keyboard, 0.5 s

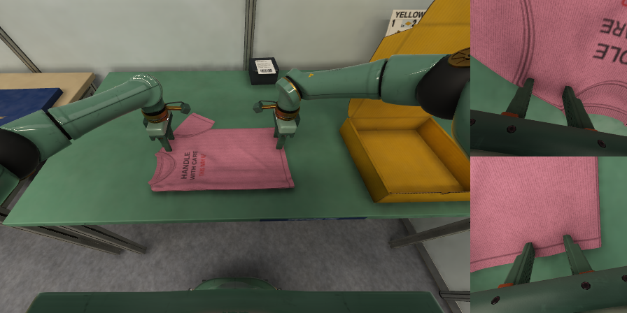R 152 489 422, 1 100 0, -3 0 100, 44. L -230 489 411, 0 100 0, 4 0 -100, 44. Base. Head 0 54. Camera 503, 0 81 58, 100 0 0

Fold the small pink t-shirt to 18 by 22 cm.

R> s4 x10 L> a1 s4 x10
